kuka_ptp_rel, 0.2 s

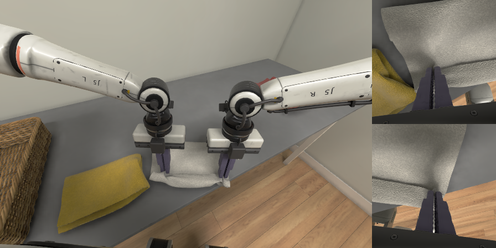R joints 112 26 -118 113 -67 69 71, 348 -92 819, -16 -1 -99, 9 -100 -1, 4. L joints 114 26 -120 114 -67 66 78, 345 96 817, -16 -1 -99, 5 -100 0, 4. Torso joints 265. Base. Head 6 46. Camera 150 8 1235, 69 7 -72, 10 -100 0

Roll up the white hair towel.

R: PTP_REL {A1 -0.49, A2 -0.06, A3 -0.34, A4 0.22, A5 -0.33, A6 -0.43, A7 0.22}
R: GRIP(5.9)
L: PTP_REL {A1 -0.05, A2 -0.49, A3 -0.86, A4 -0.38, A5 1.01, A6 -0.70, A7 -0.71}
L: GRIP(5.9)
SET_torso({t1 -0.9})
